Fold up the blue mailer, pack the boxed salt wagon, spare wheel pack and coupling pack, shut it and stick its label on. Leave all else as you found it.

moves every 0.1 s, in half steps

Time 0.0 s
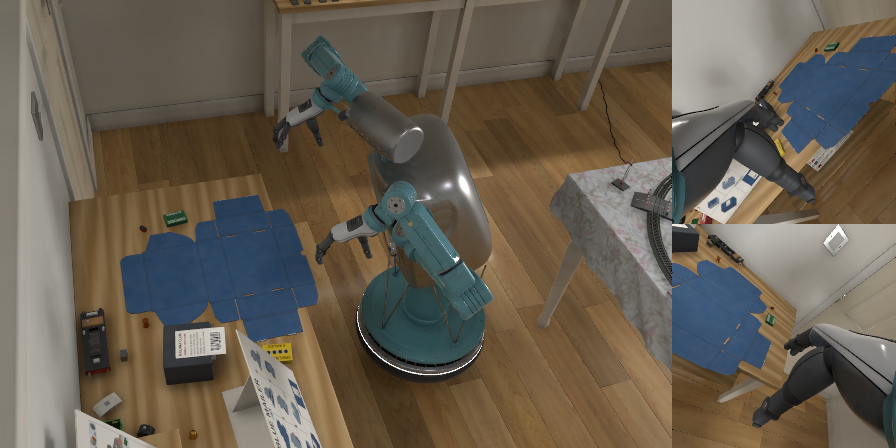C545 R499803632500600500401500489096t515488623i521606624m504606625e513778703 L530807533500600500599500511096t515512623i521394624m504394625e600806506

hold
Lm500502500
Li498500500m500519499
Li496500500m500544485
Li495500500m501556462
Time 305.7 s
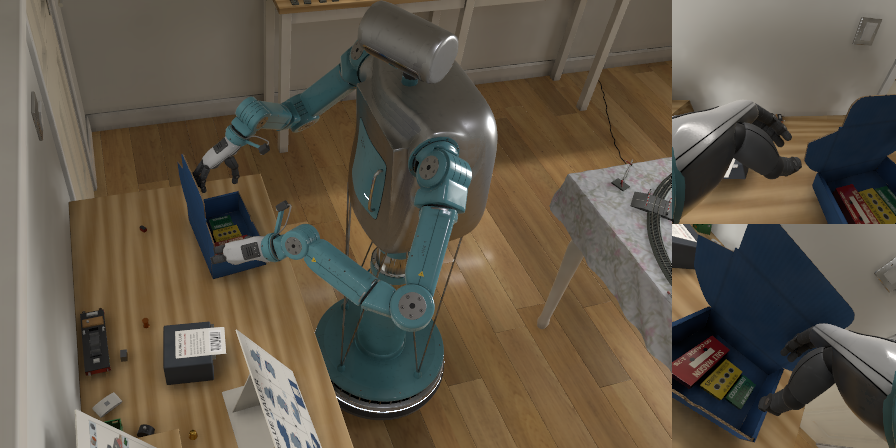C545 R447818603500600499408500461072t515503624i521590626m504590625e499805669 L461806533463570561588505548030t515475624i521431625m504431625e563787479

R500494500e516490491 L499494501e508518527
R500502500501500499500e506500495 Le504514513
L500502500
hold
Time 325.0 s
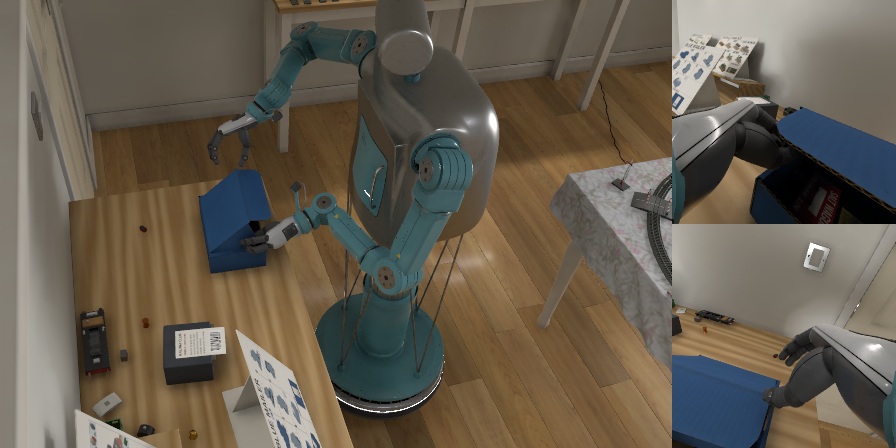C545 R453809614492588454402485487050t515514624i521579625m504579626e503772712 L469834566414550512526520595000t519461624i522443627m504450624e563817529

R518492434530484494500e434526424
R520496440530486494500
R524500446530486494500
R530502452530486494500
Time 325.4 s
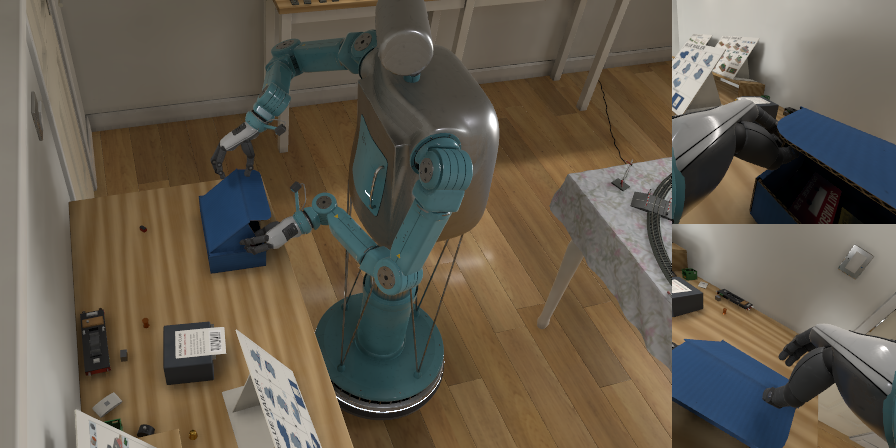C545 R459808603500597475404494474050t515514624i521579625m504579626e490777696 L469834566415550512526520595000t519461624i522443627m504450624e563817529

R526504456530486494500
R518504460532486494500
R512506456532484494500
R510508454528486494500
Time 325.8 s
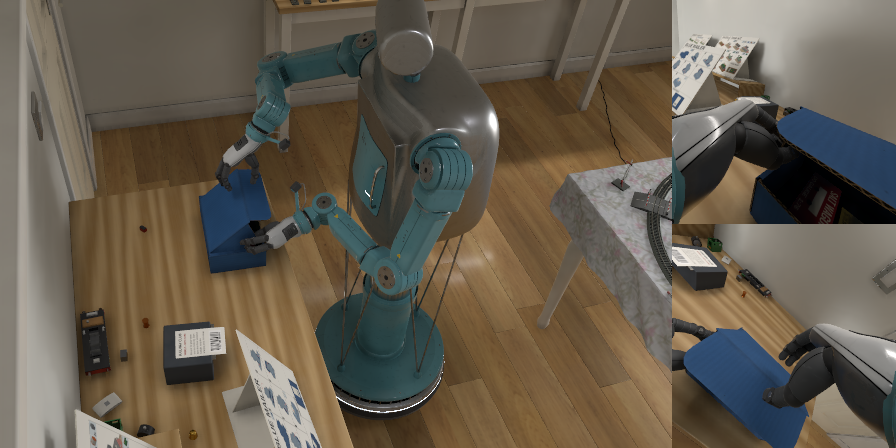C545 R463810594506600498407505463050t515514624i521579625m504579626e481777679 L469834565415550512526520595000t519461624i522443627m504450624e563817529

R506506468516492496500
R502502488506496500500
R500500500
hold
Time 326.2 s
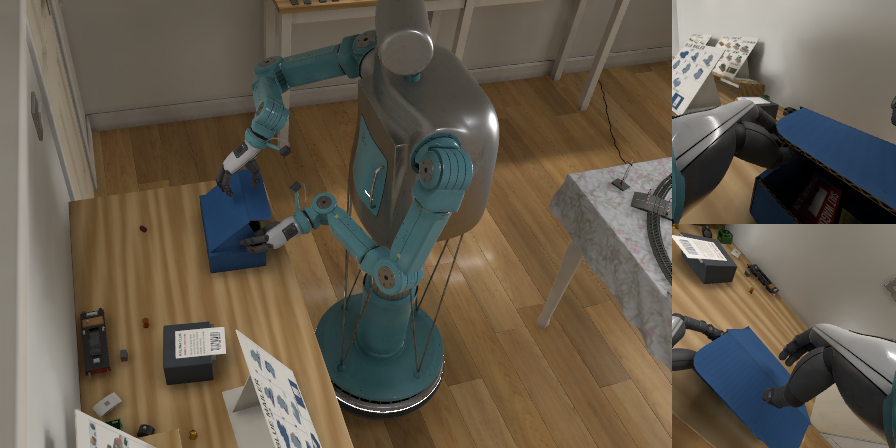C545 R463810592507600503408508461050t515514624i521579625m504579626e479777672 L469834566415550512526520595000t519461624i522444627m504450624e563817529

R500500500500502500500
R510504504500512498500
R518508508500522496500
R518512508500522496500e502508490
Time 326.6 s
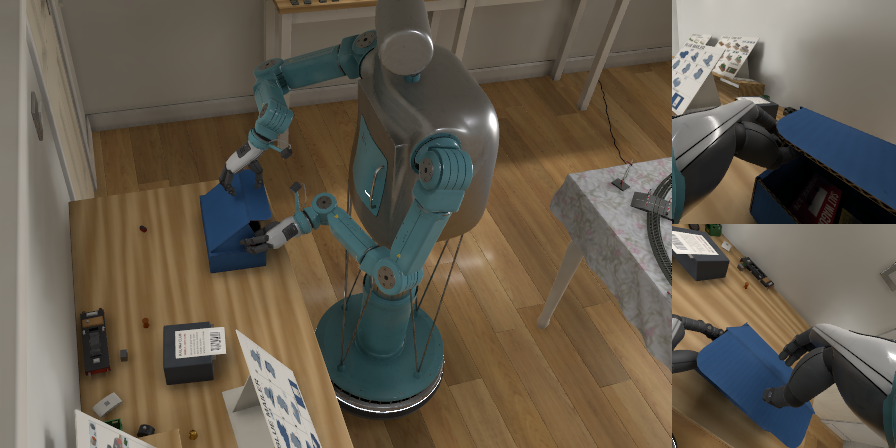C545 R466811593509600502405509471050t515514624i521579625m504579626e480778671 L469834566415550512526520595000t519461624i522444627m504450624e563817529

R516516504500518498500
R510524502
R506528502
R502518502
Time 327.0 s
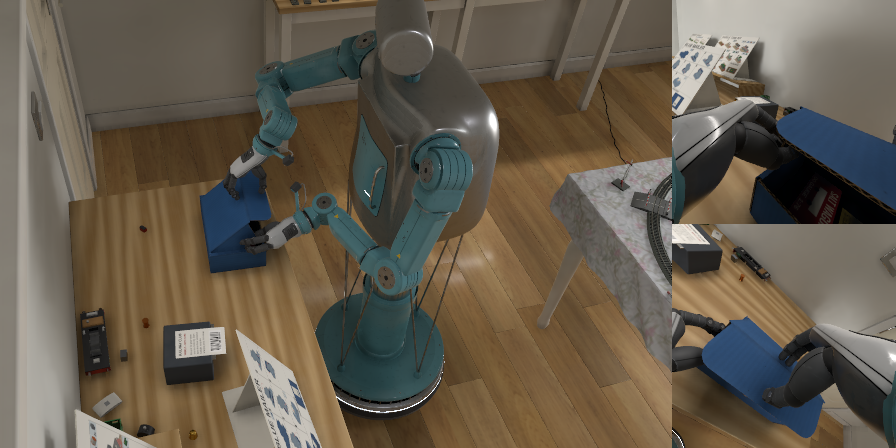C545 R468816593510600502403510476050t515514624i521579625m504580625e481780670 L469834566415551512526520594000t519461624i522444627m504450624e563817529

hold
R500502500502500498500
hold
hold
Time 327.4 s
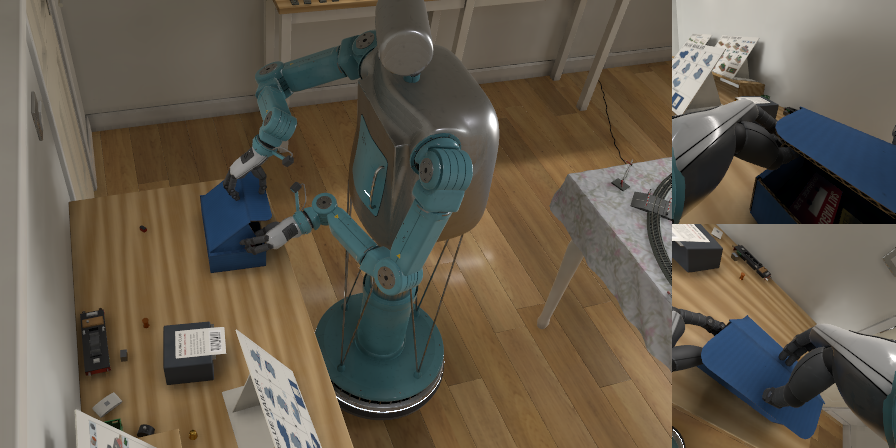C545 R468816593510599503403510476050t515514624i521579625m504580625e481780670 L469834566415551512526520594000t519461624i522444627m504450624e563817529

Rm499499500 Lt499493498i499508498
Lt500498499i500503499
Lt500501500i500499500m500499500
Lt500501500i500498500m500498500
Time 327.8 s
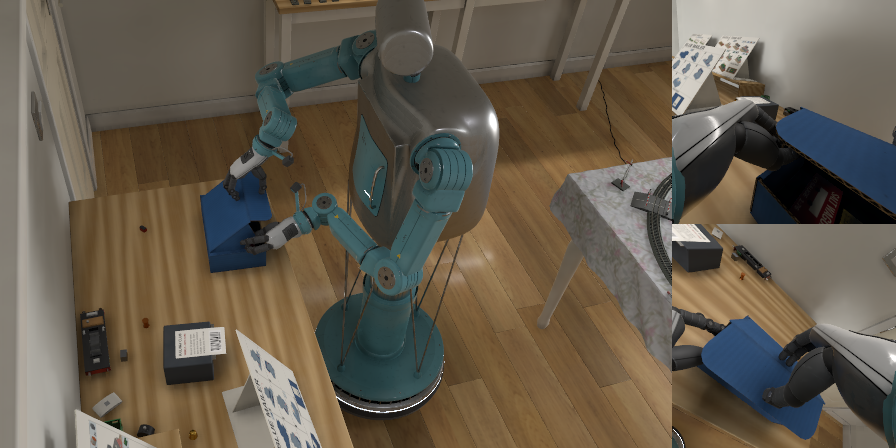C545 R468816593510599503403511476050t515514624i521579625m504580625e481780670 L469834565415551512526520594002t520464624i522444627m504449624e563817529

Lt500501500i500494501m500497500
Lt500502500i500496500m500497500
Lt499505500i500491499m500492501
Rm500499500 L500500500t497512500i500488497m500487501
Lt497516500i500481497m500484501
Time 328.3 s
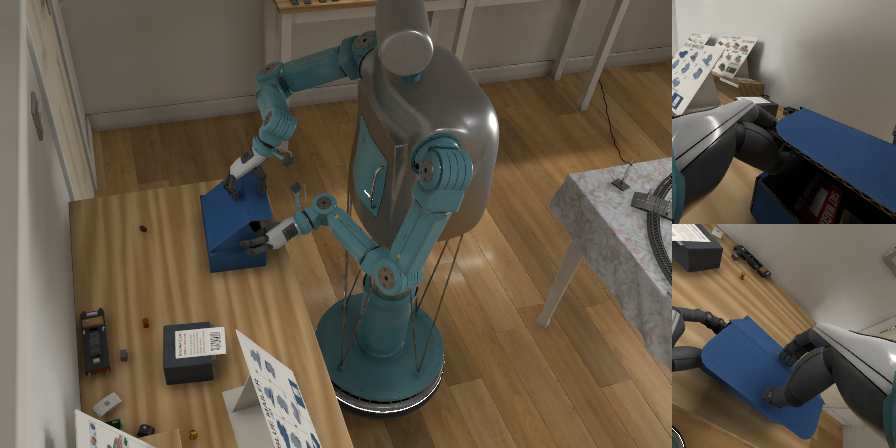C545 R468816593510599503403511476050t515514624i521579625m504580625e481780670 L469834565415551513526520594019t518471624i522436626m504439624e563817529

Lt497515500m500486501
Rm501499499 Lt498508500i499491500m500489501
hold
Li500501501
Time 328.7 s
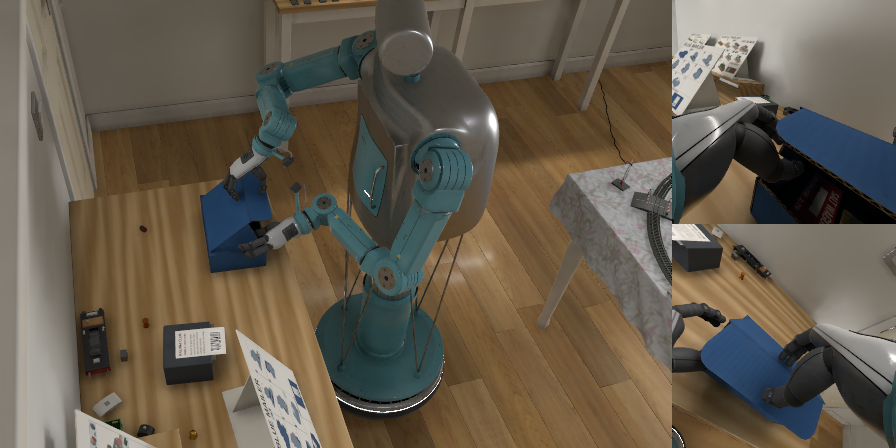C545 R468816594510599503403511476050t515514624i521579625m504579625e481780670 L469834565415551513526520594042t516482624i521424625m504425625e563817529

Rm500499500 Lt499500500
Li500501500m500499500
hold
Rm500499501
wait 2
L512496500498514502500
L524492498496526504500e518490440
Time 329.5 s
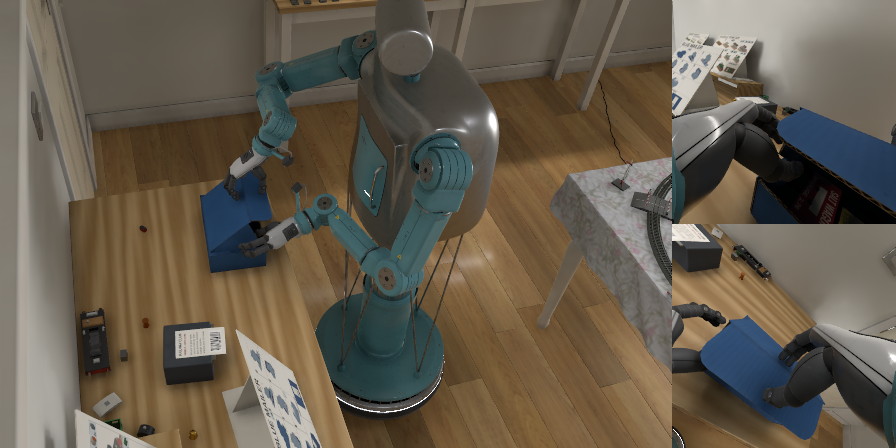C545 R467816594510599503403511476050t515514624i521579625m504579625e481780670 L470834566415550516530521593042t515482624i521425625m504425626e564817526

R502502498 L532492496496530504500
L534492496496530502500
L536494492494528500500
L536492486492524496500
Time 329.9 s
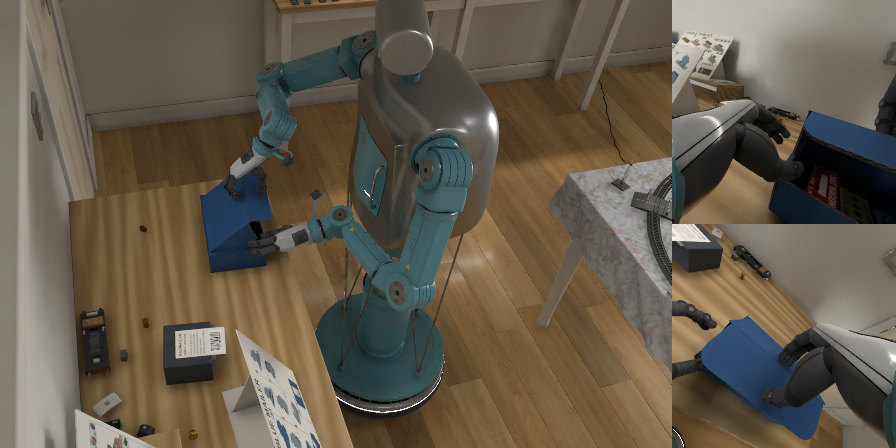C545 R468816593510599503403510476050t515514624i521579625m504579626e481780670 L476832565419550530547524585042t515482624i521425625m504425626e570813512

L534486474492522490500
L530480466492522486500
Rm500500499 L524476460492522484500e510450422
L520476460492520484500e504448428
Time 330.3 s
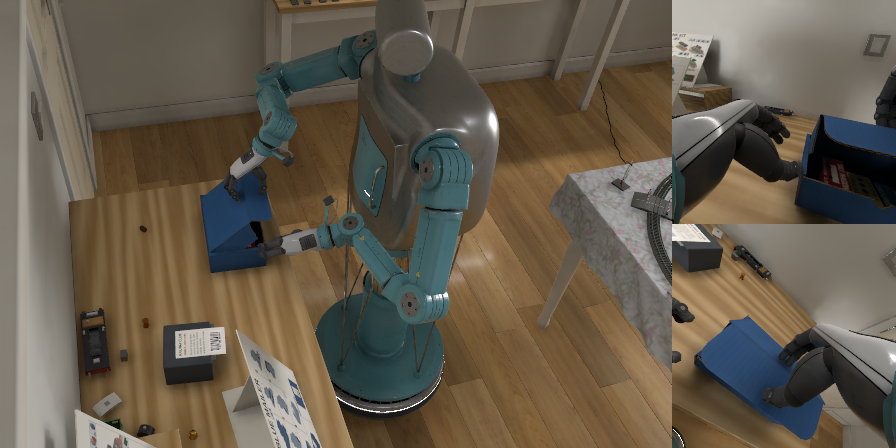C545 R468816593510599503403511476050t515514624i521579625m504579626e481780670 L484829559431559541564524573042t515482624i521425625m504425626e574805497

L512484476494512490500
L504494492498504496500
L500500500
Rm499499501
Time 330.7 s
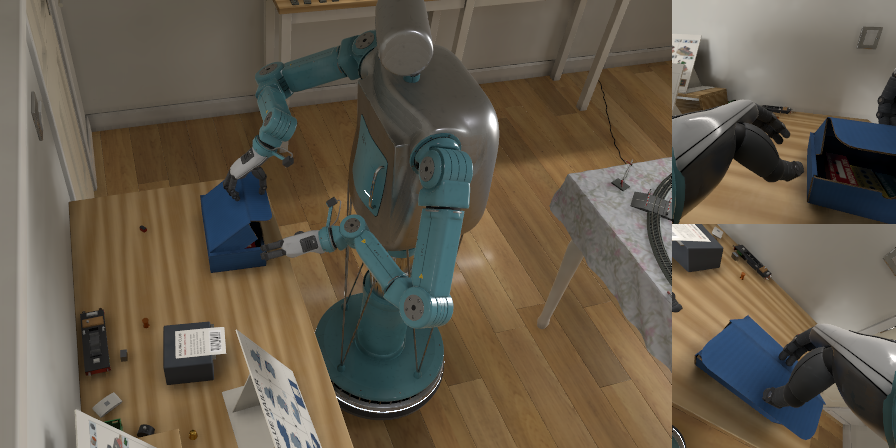C545 R468816593510599503403511476050t515514624i521579625m504580625e481781670 L486827556436563543569523569042t515482624i521425625m504425626e574801492

L496500498500502500500
L482494488494514496500
L464486476490526490500
Rm500499500 L456482470488532488500
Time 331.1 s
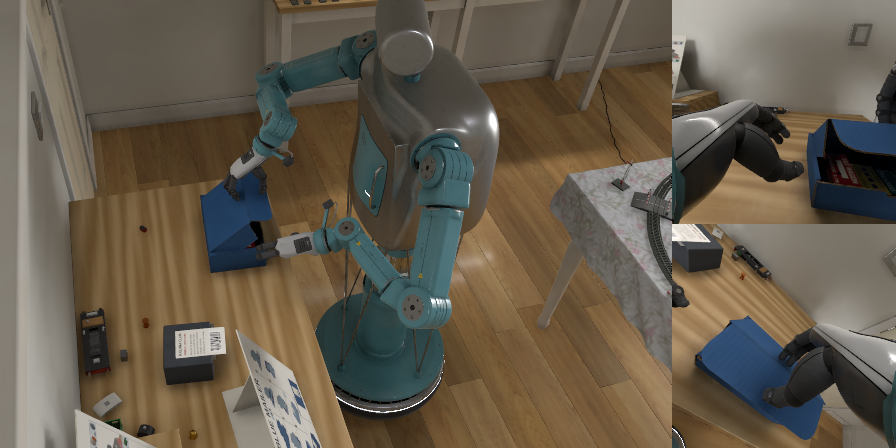C545 R468816593510599503403511476050t515514624i521579625m503580626e481781670 L482826554442567547576523561042t515482624i521425625m504425626e571796487

L456480470488532488500
Rm501500500 L458480472488532488500
L458482476486534488500
L460486480486534490500e456432472
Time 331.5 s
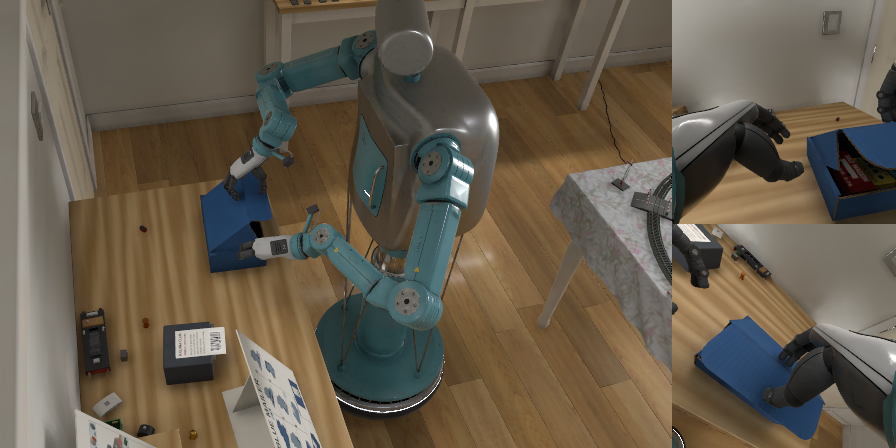C545 R468816593510599503403511476050t515514624i521579625m504579626e481780670 L475823548458575551589521541042t515482624i521425625m504424626e563783478

L464488484488532490500
L466490488486530496500
L466494492482528504500
L466498498480528508500
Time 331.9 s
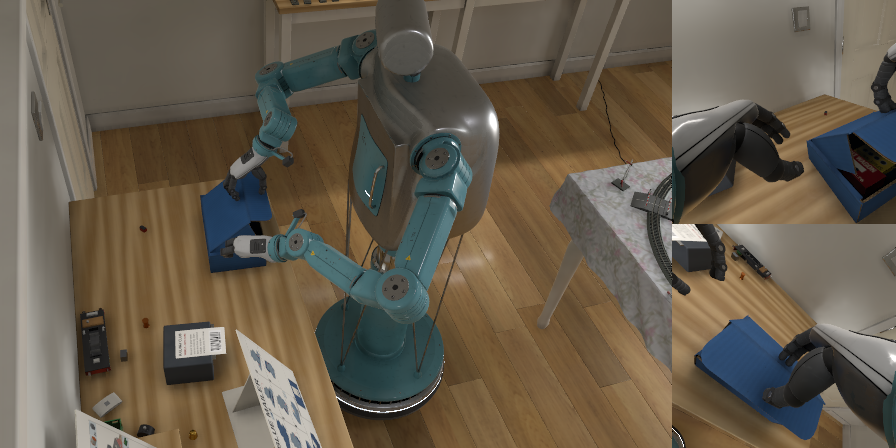C545 R468816593510599503403511476050t515514624i521579625m504580625e481780670 L467820545474583550597521514042t515482624i521425625m504424626e555772476

L466498504480530510500
Rm500499499 L468500506480530510500
L468504508480528510500
L470504508480528510500
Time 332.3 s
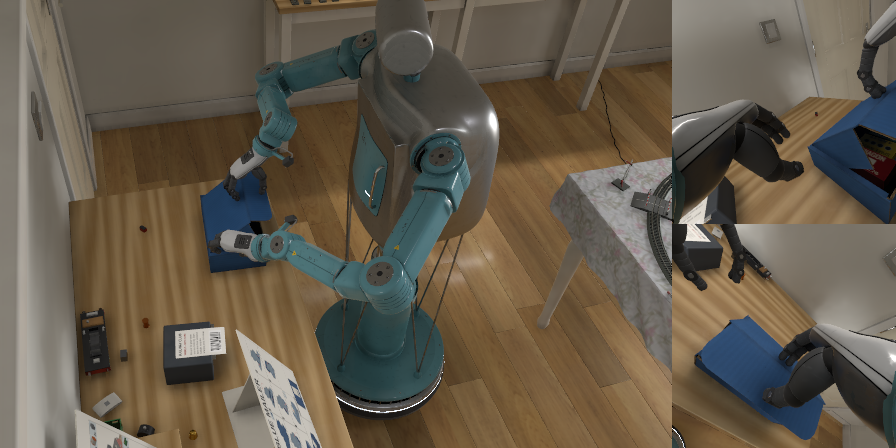C545 R468816593510599503403511476050t515514624i521579625m504580625e481780670 L460821546478588542595529489042t515482624i521425625m504424626e546765477

Rm500499500 L472504510480528510500
L472502510480528510500
L472504510480528508500
L472504508480528508500
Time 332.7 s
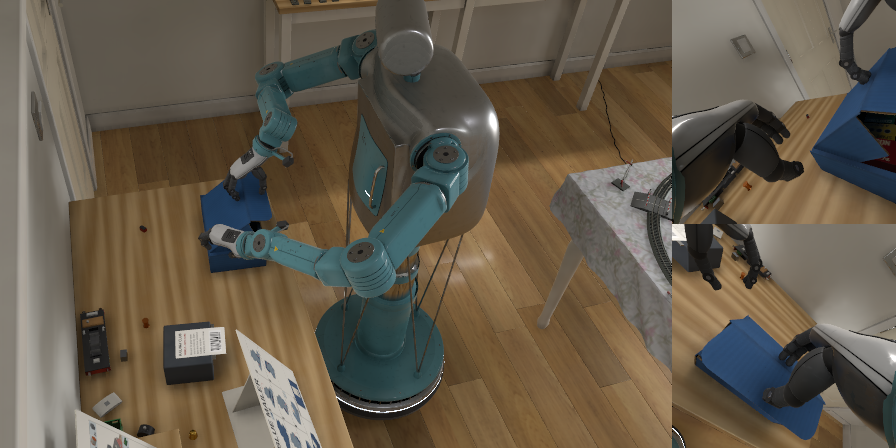C545 R468816593510599503403511476050t515514624i521579625m504579625e481780670 L454822548480592533588532465042t515482624i521425625m504424626e535756482

L472504508480528510500
L472504510480528510500
L472504510480528510500
Rm500499501 L470504512480528510500
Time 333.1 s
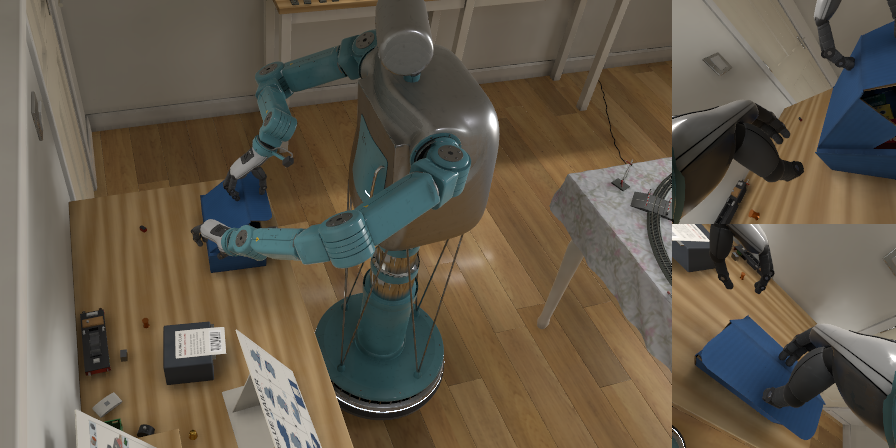C545 R468816593510599503403511476050t515514624i521579625m504579625e481780670 L447823549478595524576532443042t515482624i521425625m504424626e524745490

L466506514480530510500
L466510518478530508500
L470512522478528508500
L476514528482526508500
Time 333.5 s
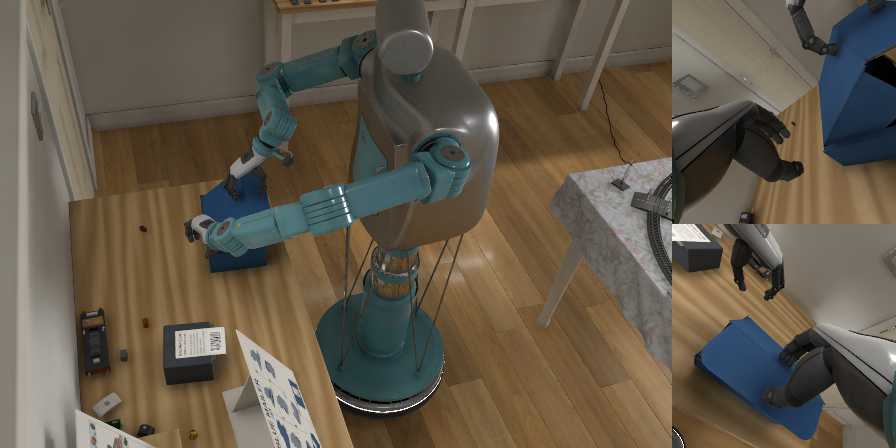C545 R468816593510599503403510476050t515514624i521579625m504579626e481780670 L440825553476596514559526423042t515482624i521425625m504424626e515740504

L480520534486528506500e474522548
L480530550490528502500e474542554
L480540564496526498500e474560566
Rm500500499 L478546574498524496500e478574582
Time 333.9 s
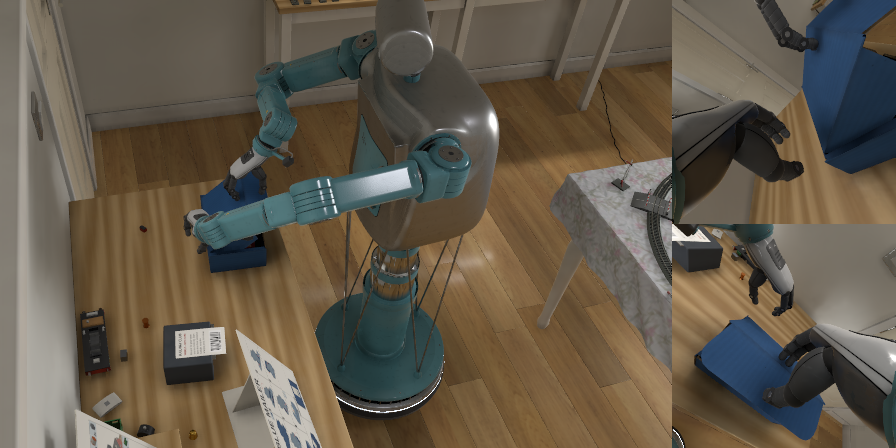C545 R468816593510599503403510476050t515514624i521579625m504579626e481780670 L436830561476596511543521412042t515482624i521425625m504424626e509748517

L480548576496522496500e486586592
L488546566496518498500e498586586
L494542552498510500500e508580576
L502538536500504500500e512558552
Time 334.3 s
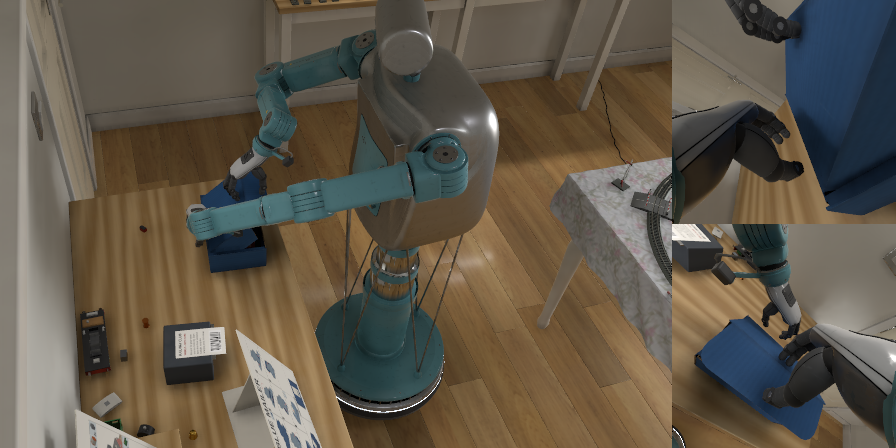C545 R468816593510599503403511476050t515514624i521579625m504579625e481780670 L434841577481597513529518406042t515482624i521425625m504424626e508766535

L510534524e510536526
L506520512e506516508
Rm500500501
hold
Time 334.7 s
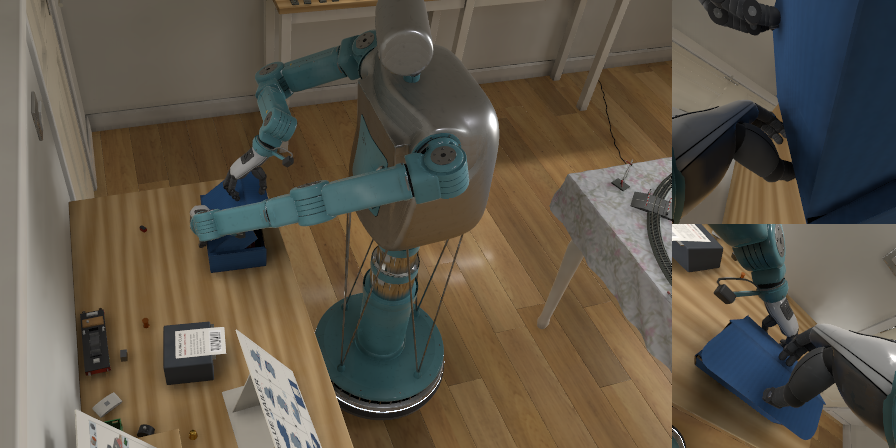C545 R468816593510599503403511476050t515514624i521579625m504580625e481781670 L435846581481597513529518406042t515482624i521425625m504424626e509770539

hold
R502508502496502514500
R504514502494502528500m500499500
R506516502492502532500
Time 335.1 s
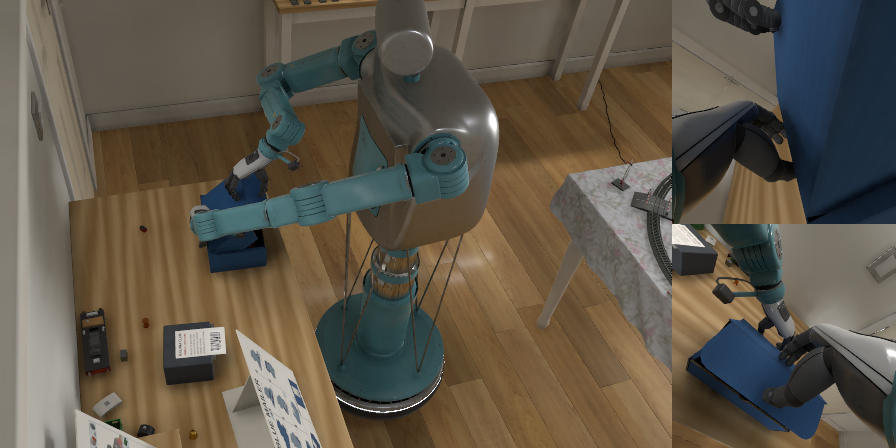C545 R468817593500600500403500477050t515514624i521579625m504580626e482782671 L435845581481597513529518406042t515482624i521425625m504424626e509770539

R504518502492502532500
R502522502492502532500
R500524500492502532500e512516506
R496526498492500530500
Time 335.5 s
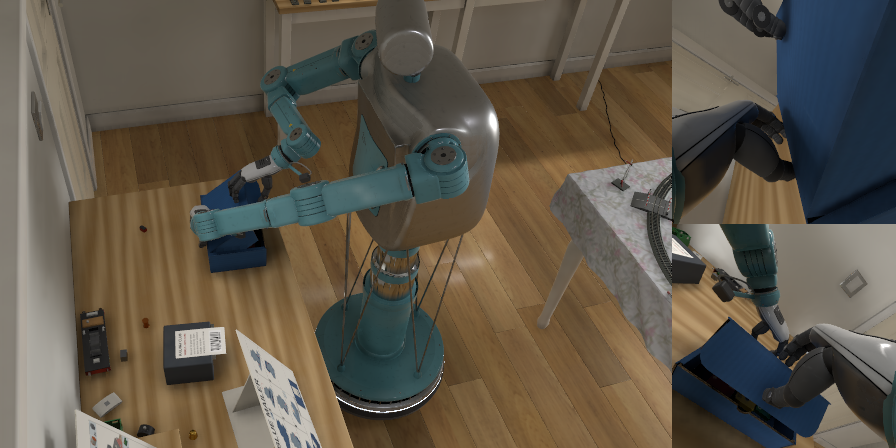C545 R467821593477597495405477479050t515514624i521579625m504579626e485786673 L435845581481597513529518406042t515482624i521425625m504424626e509770539

R490528498494500524500
R482530496498500508500t500501500
R474526496502500496500
R480516496
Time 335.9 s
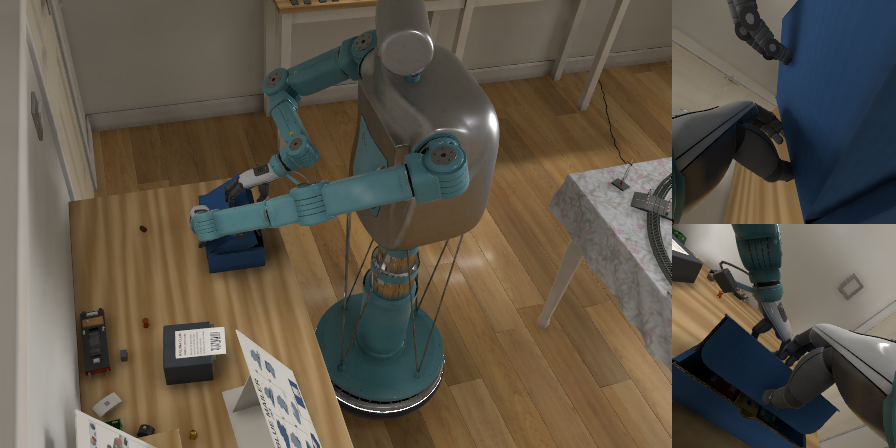C545 R464827593470595494407470479052t515512624i521579625m504579626e486788673 L435845580481597513529518406042t514482624i521425625m504424626e509770539

Rt500503500 Lt501500500
R496502500t501504500
hold
R496504500t501505500 Lt502500500
R500516502498502510500
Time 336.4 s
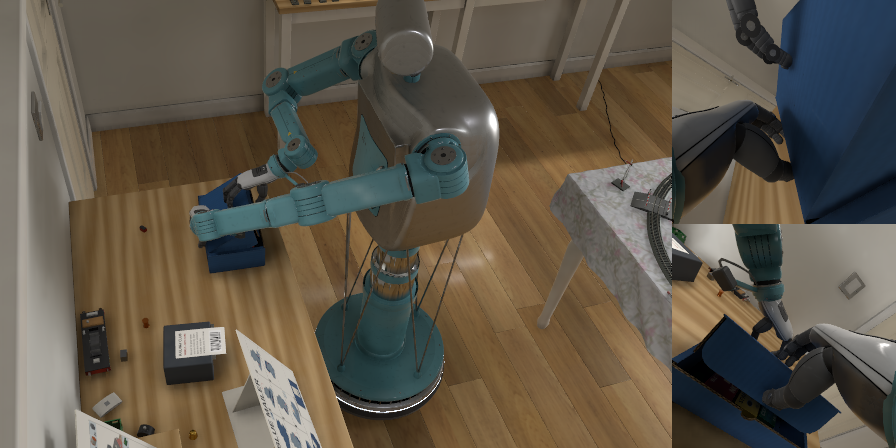C545 R463827592471595493407470479052t514512624i521579625m504579626e486788673 L435845580481597513529518406042t514482624i521425625m504424626e509770539

R504526502496502516500t501506500
R510530502498500506500
R512528504502500494500
R508522502502500490500t501506500m500499500 Li501499501
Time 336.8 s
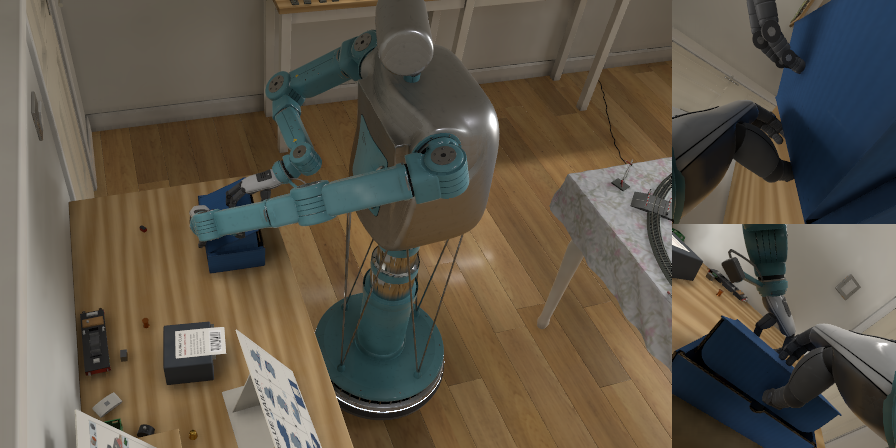C545 R465832593467594493408466480053t515512624i521580625m504581626e488791673 L435845580481597513529518406042t515482624i521425625m504424626e509770539

Rt501505500i500498500
Rt501509499i500495500m500496499
hold
R500506502500500496500t501508499i500496500 Lt502500501i501501500
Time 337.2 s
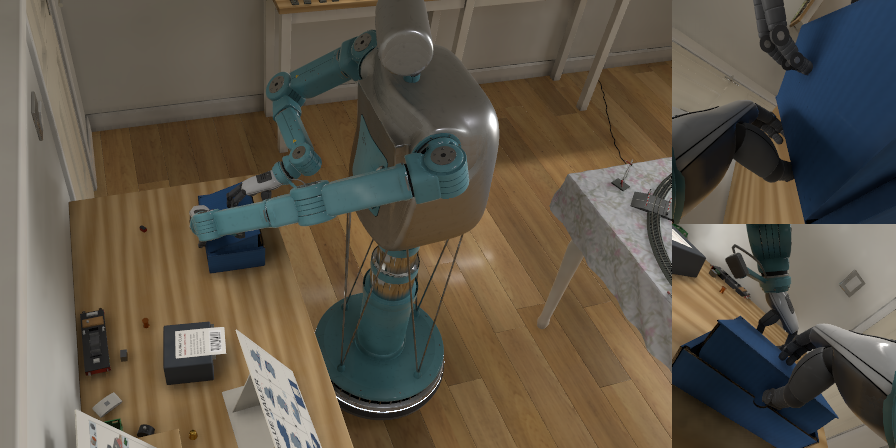C545 R465833593468595493408468480053t515512624i521579625m504582625e489791673 L435845580481597513529518406043t515482624i521424626m504424626e509770539

R500510502504500484500e492490500
R500516500506500472500e488486496 Lt503500500i500501499
R496516500508500466500 Lt502499500
R492516500508500464500
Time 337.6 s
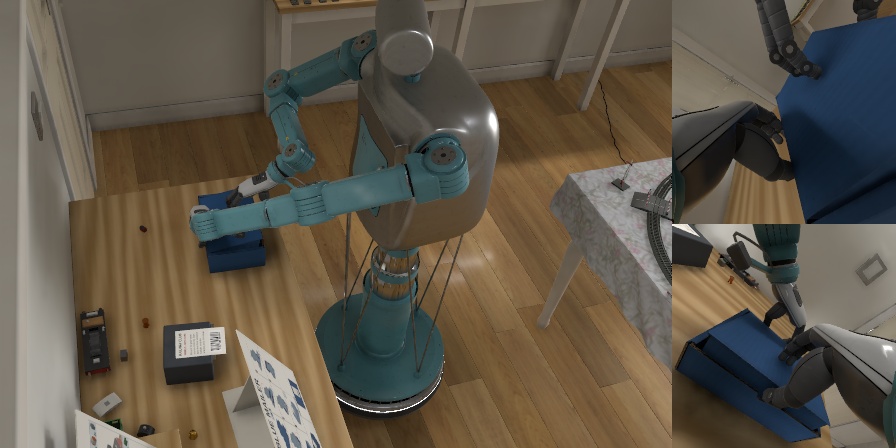C545 R466835593484599496404483479050t515514624i521578625m504580625e487789673 L435845581481597513529518406042t516482625i521425625m504424626e509770539

R492518498508500466500i500497500
R494518498506500472500t500505500i500499500
R496512498504500482500i500499500
Rt499496501i500504501m500501501
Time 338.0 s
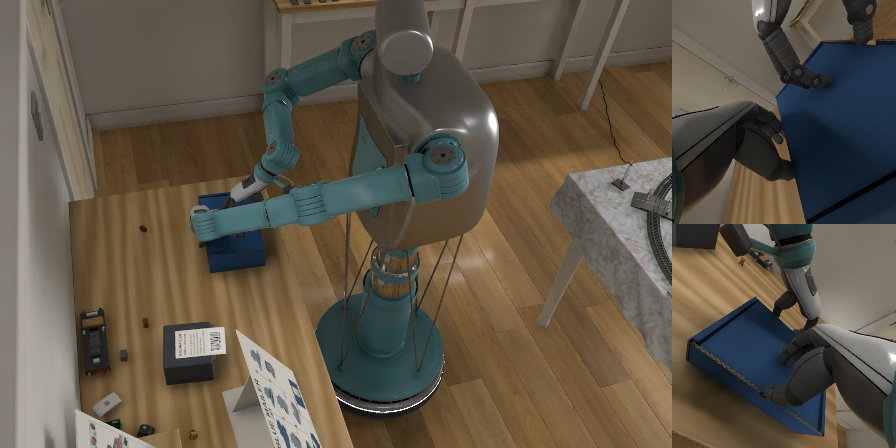C545 R465838593503600500402503479043t515518624i521575625m504578625e485787672 L435845581481597513529518406042t516482625i521425625m504424626e509770539

R502504502500500498500i500505501 Lt501500499
Ri500505500
Ri501506500m500501500
hold
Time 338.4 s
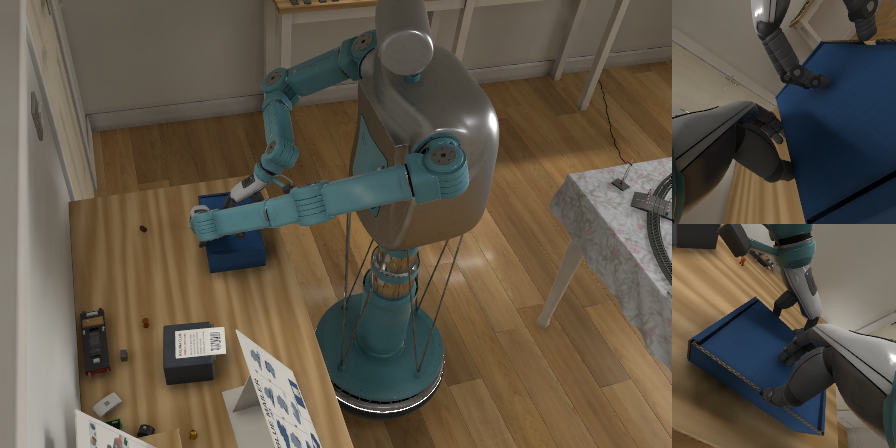C545 R466838593503600500402503478048t515515625i521577625m504579625e485787672 L435845581481597513529518406041t516481624i521425625m504424626e509770539

R500500500500500500500 L500500500
Ri500505500
Ri500503500 Lt500501501
hold
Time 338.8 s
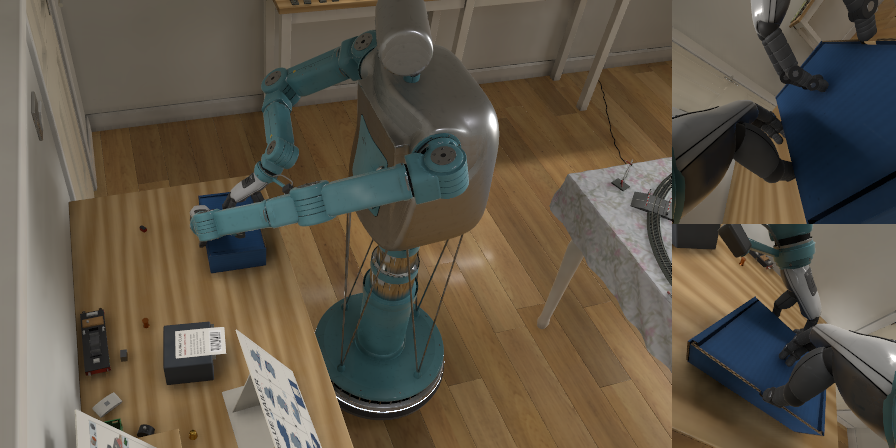C545 R466838593503600500402503479051t515514625i521582625m504580625e485787672 L435845581481597513529518406042t516482624i521425625m504424626e509770538

hold
R500474500i500500501 L496480488
R500448500i500499500 L494458474t500499500
R500434500i500497500 L500440464e494442426
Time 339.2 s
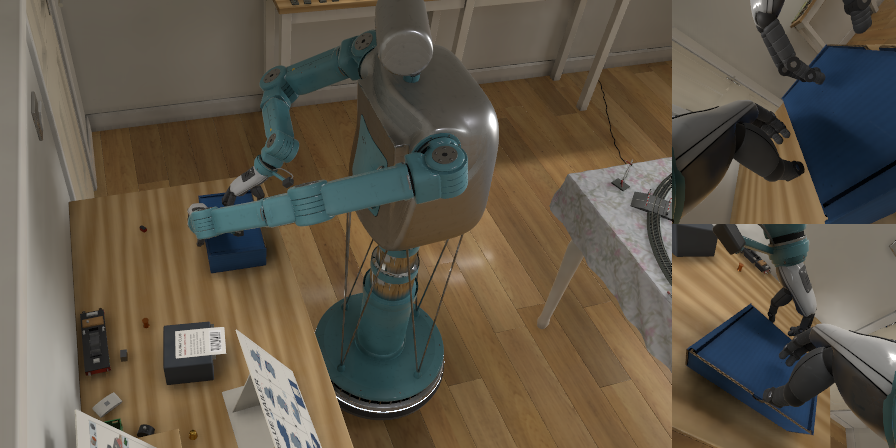C545 R466831593503600500402503478051t515514625i521581626m504580625e484785672 L434840577481597513529518406042t516482625i521425625m504424626e508766533

R500440500 L510430462e500436416
R500462500 L516422458t499500500e506430416
R500488500 L518426460e510436430
L512454476e508464460
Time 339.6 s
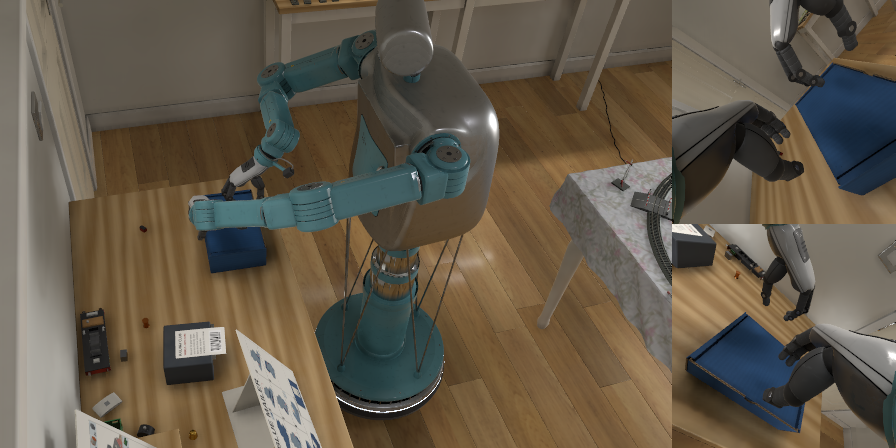C545 R466824593503600500402503478050t515514625i521580625m504580625e482782672 L437824569480597513529518406042t515482625i521425625m504424626e509751516

hold
hold
hold
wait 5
Lt500501500i500498501m500501499
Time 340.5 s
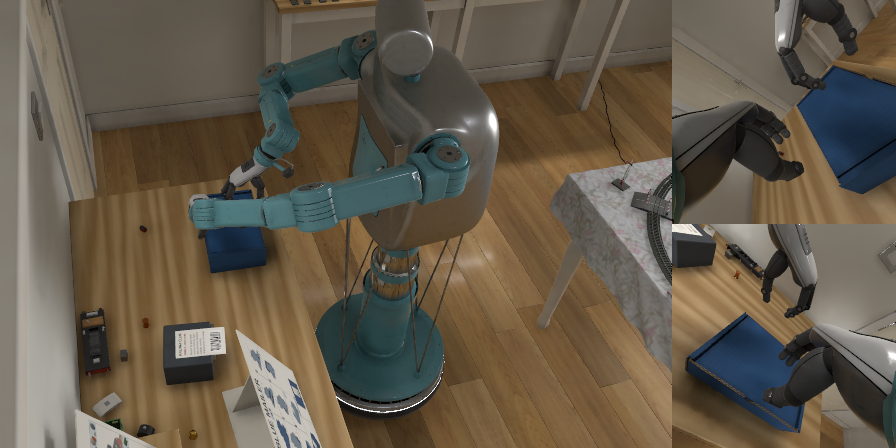C545 R466824593503600500402503478050t515514625i521580625m504580625e482783672 L437824569481597513529518406042t515482625i521425625m504425626e510750515

Lt500507501i499491502m500510495
Lt500518501i497480501m501523480
Lt501523500i495478499m502529461
Lt500524498i495479497m502521456
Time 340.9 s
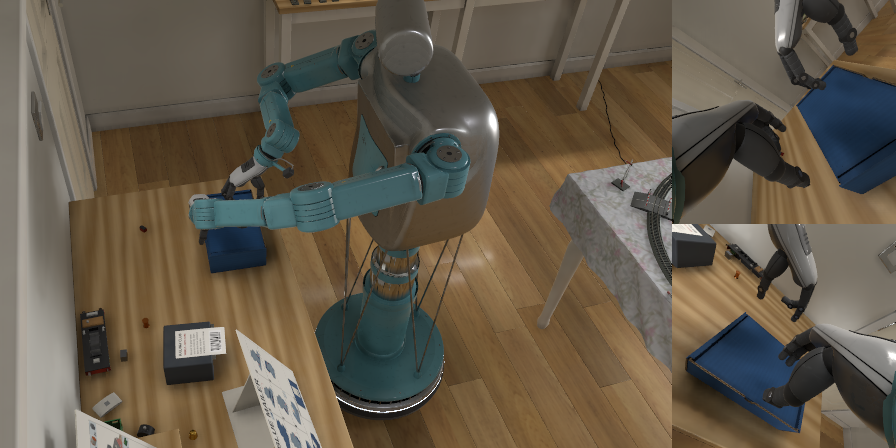C545 R466824593503600500402503478050t515514625i521580625m504580625e482783672 L437824569481597513529518406058t515501626i518404626m505452597e510750515

Lm501510472
hold
Lm500500495
hold
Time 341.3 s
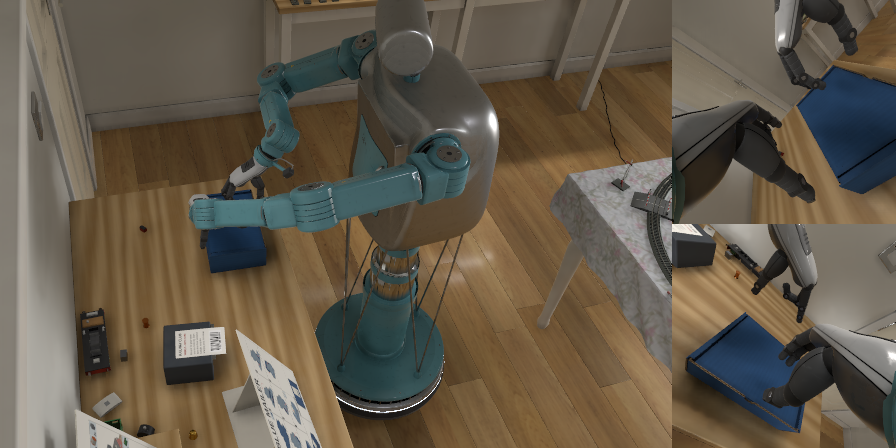C545 R466824593503600500402503478050t515514625i521580625m504580625e482783672 L437824569481597513529518406071t515512623i516395624m506457577e510750515

L514494490502494502500t500491501i499505501
L538482472506482508500t500485501i499511501m500500499
L558470456510474512500t500485501i500511501
L570464448512472512500t500488500i500513500
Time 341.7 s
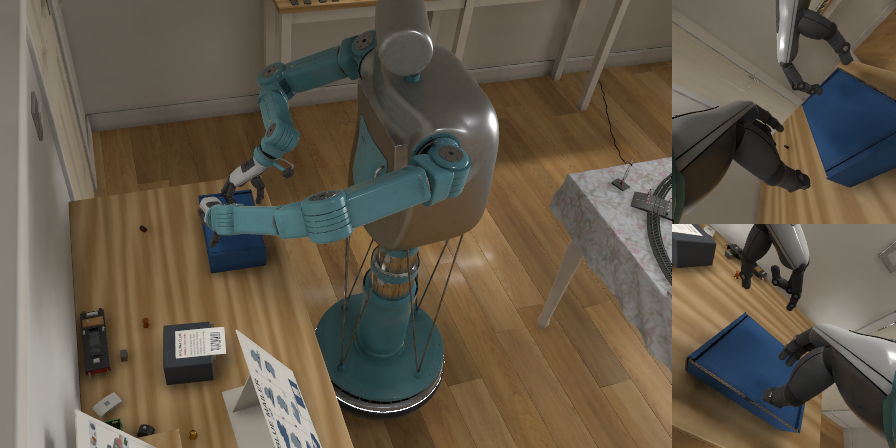C545 R466824593503600500402503478050t515514625i521580625m504580625e482783672 L446819562473595514540525412051t515497624i515406625m506456574e516744502

L574468448514470512500t500488500i500513500
L570474458514470514500t500486500i500513500
L558484466512470514500t500487500i500513500
L542492472512470512500t500489500i500512500
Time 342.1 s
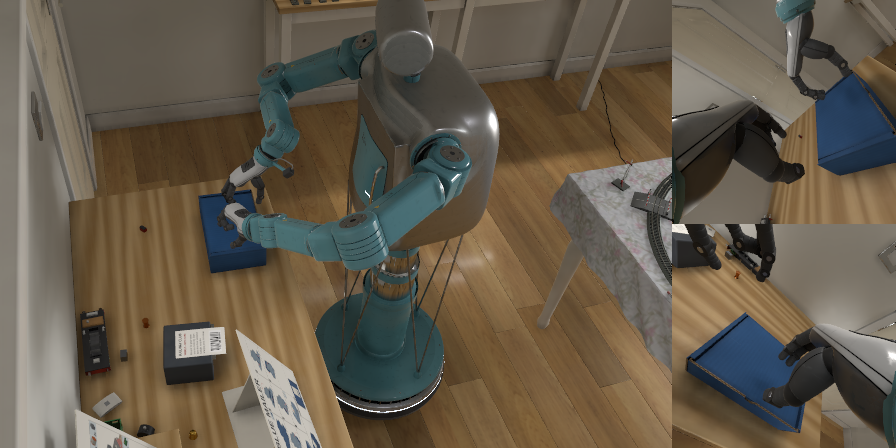C545 R466824593503600500402503478050t515514625i521580625m504580625e482783672 L459814553460590515556538426029t515483625i515422625m506456574e531741484

L528500466514468512500t500491500i500511500
L524502448514468514500t501497499i501505499
L524502430512470514500t500502500i500501500e578548458
L522502414512470514500t500499500i500502500e586542462
